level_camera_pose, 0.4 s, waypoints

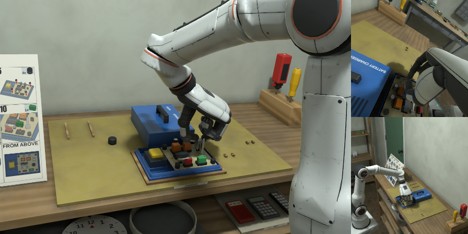R 107 435 821, -2 99 10, 96 -1 28, 0, tips 25 51 155, 27 81 157, 9 64 89, -15 61 79, -32 60 72. Base. Camera 1310, 4 41 91, 100 -9 0
R527609455498599510596499528000t500500500i500500500m500500500r500500500l500500500 B500500500

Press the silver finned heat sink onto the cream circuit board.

R527610455498599510596499528000t502513494i502488494r501501500l501500500
